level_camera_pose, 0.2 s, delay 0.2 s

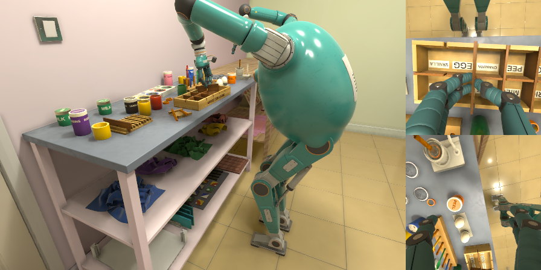R 254 124 1532, 1 100 0, 79 0 -61, 126, tips 0 -75 146, 12 74 147, -12 74 147. L 12 252 1191, 18 98 -6, -52 5 -86, 0, tips 0 8 144, 12 -8 146, -12 -8 146. Base. Camera 1167, -1 41 91, 100 3 0
R563531633501600500579500439126t500500500i500500500m500500500 L503563548518598494448505414000t500500500i500500500m500500500 B500500500

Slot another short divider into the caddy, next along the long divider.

L503565547510600500448505415000t500482490i500515493m500515493
